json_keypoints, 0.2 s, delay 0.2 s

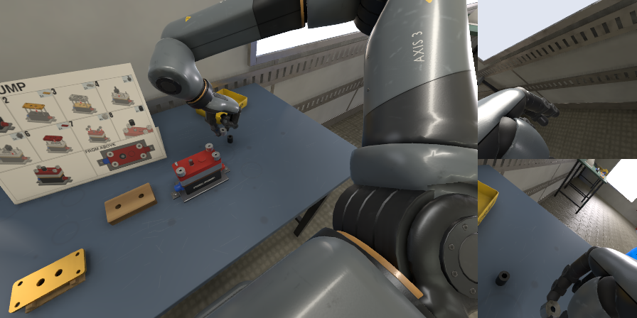R 488 -217 957, 1 1 -100, 1 -100 -1, 6, tips 17 30 123, 25 61 124, 6 45 63, -14 43 56. L 312 567 1011, 0 1 -100, -70 -71 -1, 96, tips 17 13 122, 29 -106 123, 6 -107 125, -18 -107 121. Base. Camera 117 -41 1286, 57 -35 -74, -52 -85 0
{"right": {"points": [487.1, -217.2, 1076.9, 488.1, -203.6, 957.0, 488.3, -229.6, 956.9], "thumb": [16.6, 30.3, 123.2], "index": [24.8, 61.0, 124.3], "middle": [5.6, 44.8, 63.3], "ring": [-13.6, 43.2, 56.2]}, "left": {"points": [312.1, 565.4, 1131.0, 271.8, 525.2, 1010.5, 353.1, 607.9, 1011.5], "thumb": [16.9, 12.7, 122.0], "index": [29.1, -106.0, 123.5], "middle": [5.6, -106.9, 124.6], "ring": [-18.0, -107.0, 121.0]}, "base": [0.0, 0.0, 0.000]}

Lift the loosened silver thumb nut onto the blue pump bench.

{"right": {"points": [493.2, -257.5, 1011.3, 497.9, -249.9, 891.2, 488.5, -267.5, 891.3], "thumb": [22.0, 49.4, 117.2], "index": [22.8, 43.3, 117.4], "middle": [5.6, 44.8, 63.9], "ring": [-13.4, 43.3, 56.2]}, "left": {"points": [312.3, 565.3, 1131.1, 271.9, 525.0, 1010.6, 353.2, 607.8, 1011.6]}}
